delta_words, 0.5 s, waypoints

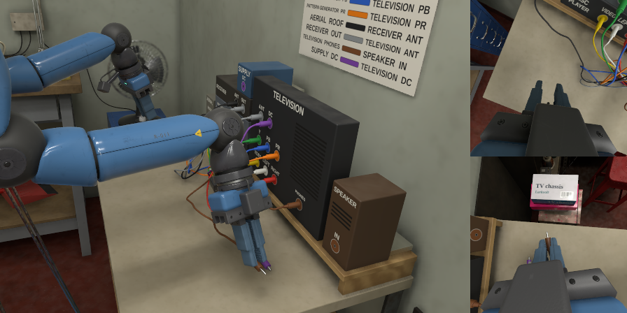R 54 438 530, 29 87 -39, -80 0 -60, 10. L -230 376 1061, 27 94 20, 60 0 -80, 27. Base. Camera 1308, 2 43 90, 100 -5 0

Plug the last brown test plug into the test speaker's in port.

R right 40 up 18 near 9 tipnear 1 ccw 40 tipright 3 close 10 L right 0 B500500500
